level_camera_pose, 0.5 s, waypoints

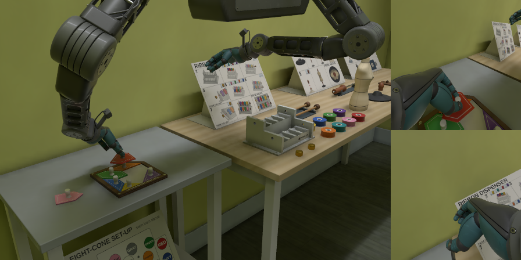R 53 305 1433, -83 54 -15, -18 0 98, 50, tips 15 14 124, 21 79 125, 4 79 126, -12 80 122. L -255 504 1090, 53 83 17, 31 -1 -95, 4, tips 15 -33 124, 16 -57 125, 7 -46 63, -10 -43 56. Base. Camera 580, -1 37 93, 100 2 0
R513576608417554485482500598050t500500500i500500500m500500500r500500500 L436626522553583517531499405004t500500500i500500500m500500500r500500500 B500500500

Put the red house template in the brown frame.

R513576608417554485481500598050i500500501 L442626521556583495492499400001t502488496i501510497m500501501r500501501
